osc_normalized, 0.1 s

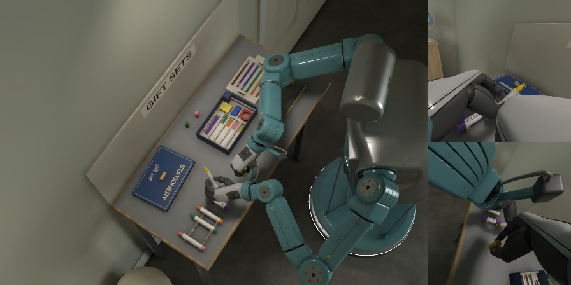R 512 130 83, -2 3 -100, 85 52 0, 2, tips 15 34 124, 16 58 125, 7 45 63. L 615 166 80, 52 -60 -61, -78 -63 -5, 10, tips 15 -34 124, 23 -59 125, 7 -59 125. Base. Camera 454 780 1799, 9 -40 -91, -100 -7 -7

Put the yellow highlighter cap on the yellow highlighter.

[0.123, -0.063, 0.094, 0.093, 0.050, -0.004, 1.00, 0.000, 0.000, 0.000, 0.000, 0.000, 0.000, 0.000, 0.000, 0.000, -0.019, -0.079, -0.034, -0.101, -0.049, -0.058, 1.00, 0.000, 0.000, 0.000, 0.000, 0.000, 0.000, 0.000, 0.000, 0.000, 0.000, 0.000, 0.000]
